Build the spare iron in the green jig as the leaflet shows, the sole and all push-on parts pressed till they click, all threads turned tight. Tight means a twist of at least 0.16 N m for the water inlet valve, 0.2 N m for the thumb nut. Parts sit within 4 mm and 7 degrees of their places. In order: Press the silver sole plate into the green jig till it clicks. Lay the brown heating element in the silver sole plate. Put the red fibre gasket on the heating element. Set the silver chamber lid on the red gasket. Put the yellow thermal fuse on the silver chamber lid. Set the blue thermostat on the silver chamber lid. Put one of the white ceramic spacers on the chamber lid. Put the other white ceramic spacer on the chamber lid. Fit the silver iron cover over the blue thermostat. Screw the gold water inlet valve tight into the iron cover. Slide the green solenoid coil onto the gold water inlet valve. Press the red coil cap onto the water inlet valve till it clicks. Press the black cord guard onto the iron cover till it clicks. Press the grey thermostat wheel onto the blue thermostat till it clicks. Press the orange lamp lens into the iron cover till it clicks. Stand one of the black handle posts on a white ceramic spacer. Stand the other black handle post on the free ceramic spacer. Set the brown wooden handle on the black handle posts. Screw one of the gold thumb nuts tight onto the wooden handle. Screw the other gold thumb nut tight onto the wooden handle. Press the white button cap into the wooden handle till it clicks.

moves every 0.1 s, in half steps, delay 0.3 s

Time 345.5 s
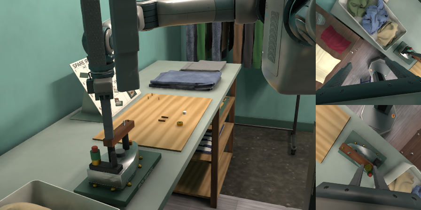C521 R461598455500600500535500406034e489521535 L484526349500600500459500591128e546492301

R502498501500452500500
R501498502500524500494e499494496
R501498502500584500500
R501498502500624500500
R501498502500640500500
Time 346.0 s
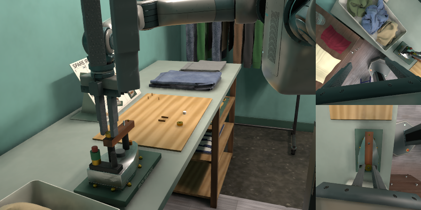C521 R461598455500600500588500453025e489521535 L484526349500600500459500591128e546492301

R502498501500646500500
R504498501500646500500
R504498501500646500500
R504498499500646500500
R502498499500646500500
